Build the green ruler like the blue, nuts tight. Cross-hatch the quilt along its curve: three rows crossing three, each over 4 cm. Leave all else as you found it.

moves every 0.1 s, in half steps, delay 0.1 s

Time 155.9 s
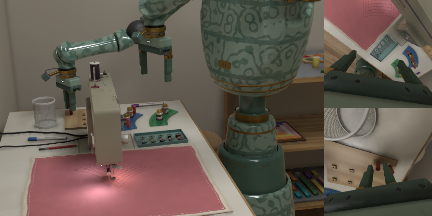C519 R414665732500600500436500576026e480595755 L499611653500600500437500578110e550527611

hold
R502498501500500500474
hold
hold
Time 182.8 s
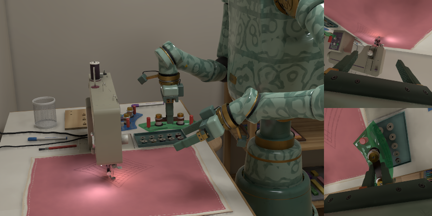C519 R509649654500600500491500600017e558619701 L515635582416550520478501403102e610584525

L526520474497486488500e521500507
L518512484497490492500
L509504493
hold
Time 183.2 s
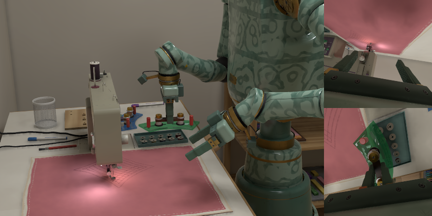C519 R509649654500600500491500600017e558619701 L520638578419557511487500401102e616584526

hold
hold
R498498495500492500500
R496500490500484500500 L500500500
R492502479500472500500
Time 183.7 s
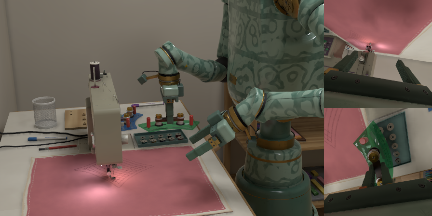C519 R508649653500600500488500599017e558619701 L520638577419557511487500401102e616584526

R488504471500458500500
R484502461498444499500
R482504451498432499500
R478504445498424499500
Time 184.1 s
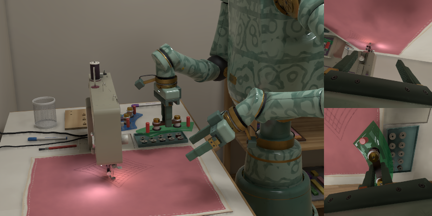C519 R506650647500600500460500592017e550617701 L520638577419557511487500401102e616584526

R477506442500420500500
R476506444498418499500
R478506445498418499500
R482508455498428499500
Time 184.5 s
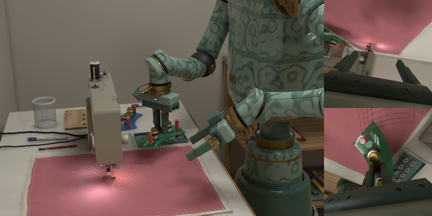C519 R501652635500600500416500554017e536612697 L520638577419557511487500401102e616584526

R485514463498438499500
R488522471498456499500
R490532476499472502500
R494544482499486502500
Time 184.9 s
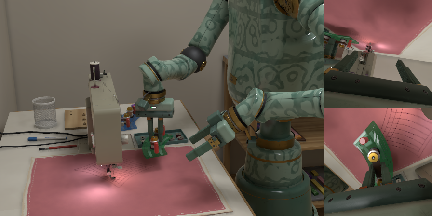C519 R498656627501600500401501511017e529607692 L520638577419557511487500401102e616584526

R498552488
R500542496
R500528500
R502512501
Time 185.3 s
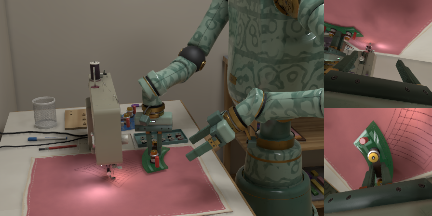C519 R497665624500600500400500505017e529606690 L520638577419557511487500401102e616584526

R502504501500500500521
hold
hold
hold
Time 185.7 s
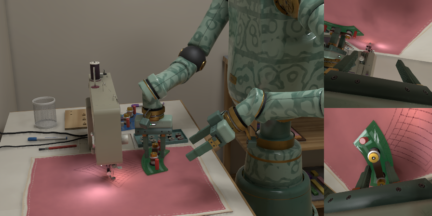C519 R497667624500600500400500505038e529606689 L520638577419557511487500401102e616584526

hold
hold
R500478500
R500454500
R500428500
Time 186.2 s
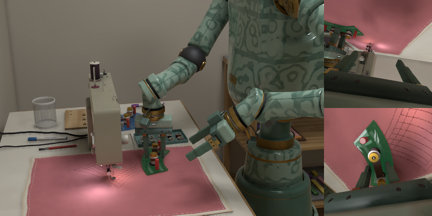C519 R497666624500600500400500505038e529607690 L520638577419557511487500401102e616584526

R500416504499500502500
R493430517498496510500
R486458533498490521500
R481480544498488530500
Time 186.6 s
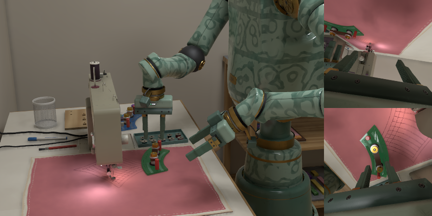C519 R496650626496600499400497504038e528607692 L520638577419557511487500401102e616584526

R480490548497488532500 L498500504
R479492550497488533500 L495504517500498500500
R479494550495486533462 L487510536
R481494550495486533500 L477516560500498500500
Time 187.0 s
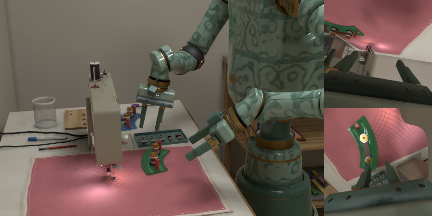C519 R492647636474596495404474496038e529609706 L520639579419557510487500401102e615585527

R481494550497486533500 L470522576501496498500
R480496548497488533500 L466526585
R480498548495488533500 L464526589500496500500
R480498548495486533500 L464524589
